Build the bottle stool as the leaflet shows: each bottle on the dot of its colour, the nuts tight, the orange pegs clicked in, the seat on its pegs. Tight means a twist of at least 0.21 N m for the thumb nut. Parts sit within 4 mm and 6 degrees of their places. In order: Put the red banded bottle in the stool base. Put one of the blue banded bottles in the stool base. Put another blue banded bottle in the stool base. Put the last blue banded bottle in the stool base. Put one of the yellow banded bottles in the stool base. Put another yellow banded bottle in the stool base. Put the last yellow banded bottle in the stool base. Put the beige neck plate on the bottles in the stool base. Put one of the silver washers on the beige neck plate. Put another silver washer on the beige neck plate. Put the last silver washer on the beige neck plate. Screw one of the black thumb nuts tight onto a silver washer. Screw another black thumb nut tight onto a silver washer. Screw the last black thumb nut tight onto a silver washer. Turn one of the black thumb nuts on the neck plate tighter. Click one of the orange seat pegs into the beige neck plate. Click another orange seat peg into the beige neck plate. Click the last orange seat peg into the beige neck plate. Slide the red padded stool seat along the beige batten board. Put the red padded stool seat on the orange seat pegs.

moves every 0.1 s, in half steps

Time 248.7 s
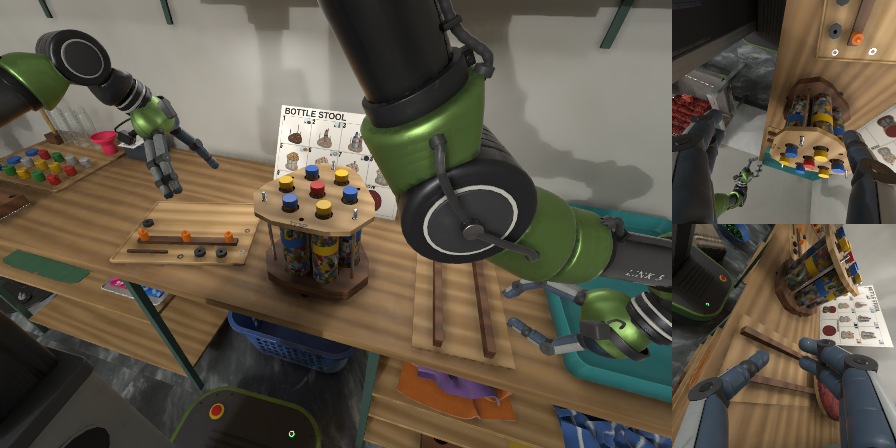C539 R575604325438554557496425566032t500475645i512524647m488524647e528535306 L431575381546586477514519597126t500575645i512426646m488426646e357540306

hold
hold
hold
hold
hold
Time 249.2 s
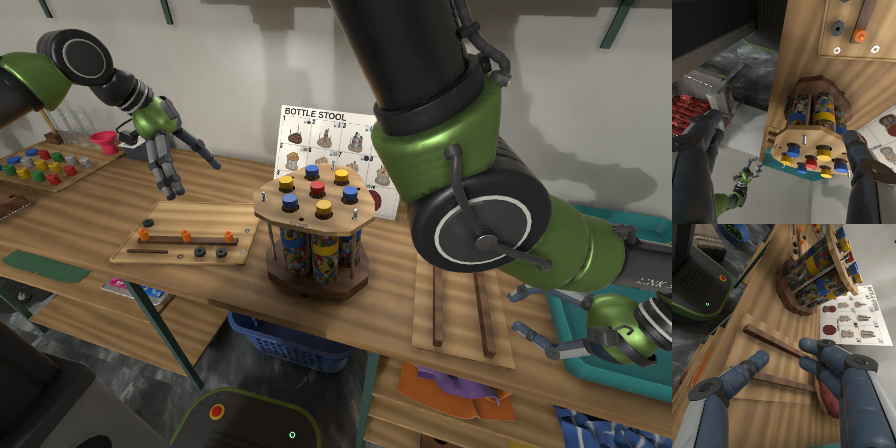C539 R576604324438553558497425566032t500475645i512524647m488524647e528535306 L432575380545586477514519597126t500575645i512426646m488426646e357540305

hold
hold
L501502496
L499524497
L498550499
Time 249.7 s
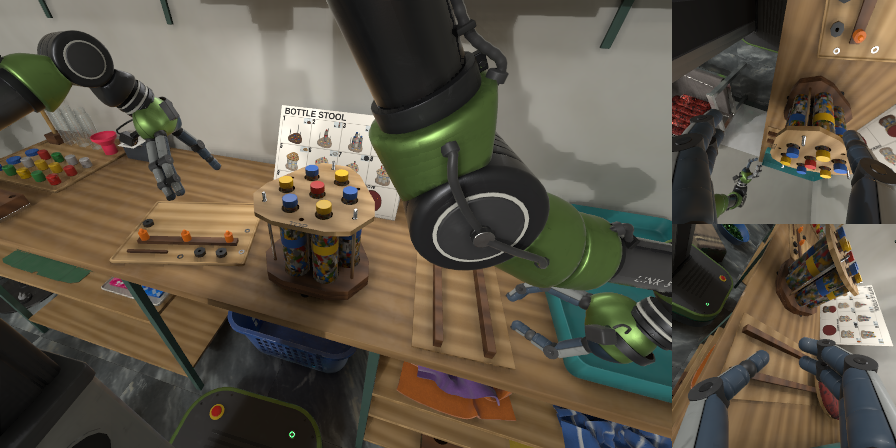C539 R576604324438553558497425566032t500475645i512524647m488524647e528535306 L433576380545586477514519597126t500575645i512426646m488426646e357540306

L496576501
L497590501
L497596501
L498598499
L498598499
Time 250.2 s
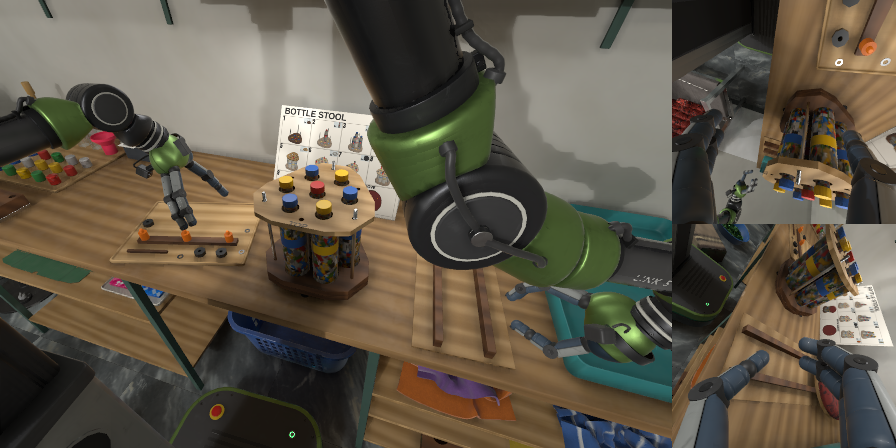C539 R576604324438553558497425566032t500475645i512524647m488524647e528535306 L432595381545586476514519597126t500575645i512426646m488426646e357540305

L500598500
L500598500
L498598499
L496598499
L498596499
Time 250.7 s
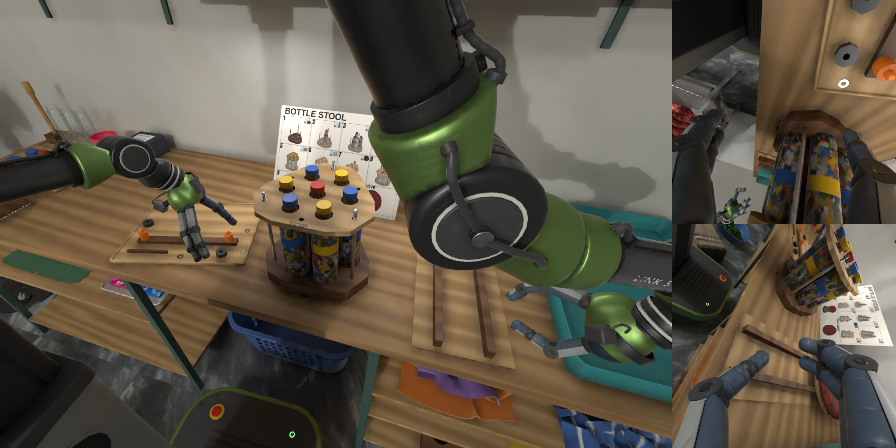C539 R576604324438553558497425566032t500475645i512524647m488524647e528535306 L433617381545586476515519597126t500575645i512426646m488426646e359541308

L498586499
L498570499
L498544499
hold
hold
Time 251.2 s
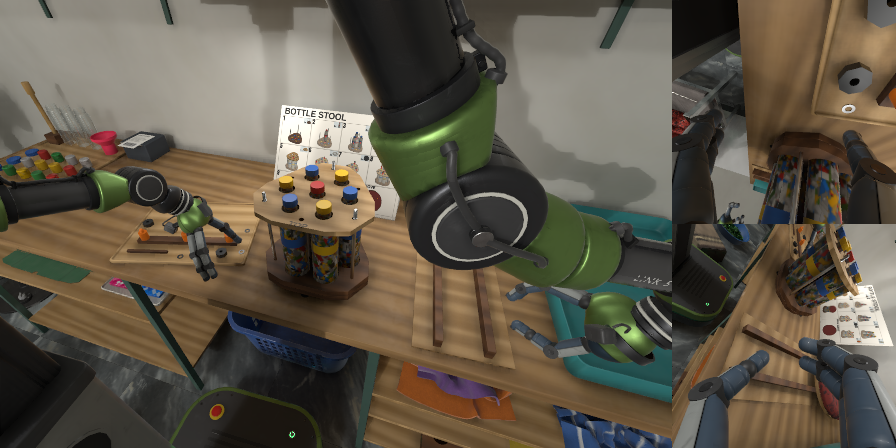C539 R576604324438553558497425566032t500475645i512524647m488524647e528535306 L433631381545586477514519597126t500575645i512426646m488426646e361543312

hold
hold
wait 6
L496500501
hold
hold
